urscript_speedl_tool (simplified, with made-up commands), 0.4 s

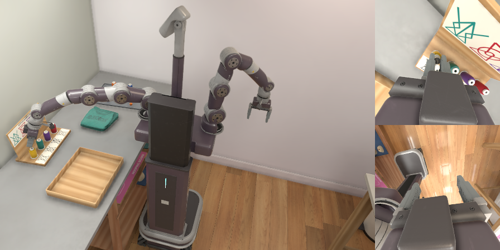R 473 1036 1379, 0 100 0, 97 0 -24, 94. L -788 1195 1243, -37 92 -10, -27 0 96, 16. Base. Camera 1316, 4 63 78, 100 -7 0

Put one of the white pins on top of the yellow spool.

right: speedl(in_tool([0.000, 0.000, 0.000, 0.00, 0.00, 0.00]), a=5)
right: rq_move(0)
left: speedl(in_tool([-0.010, 0.000, 0.029, 0.00, 0.00, 0.00]), a=5)
left: rq_move(227)
set_base([0.000, 0.000, 0.000])
